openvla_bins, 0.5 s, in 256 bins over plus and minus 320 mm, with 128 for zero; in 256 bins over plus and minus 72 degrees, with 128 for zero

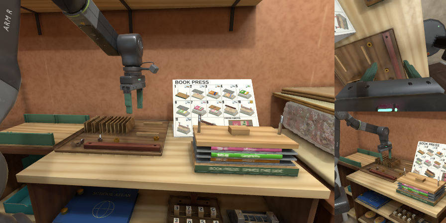R -124 -14 643, 1 97 25, -30 24 -92, 75. Base. Camera 1118, 0 -97 -24

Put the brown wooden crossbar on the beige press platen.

106 130 129 128 109 123 173 128 128 128
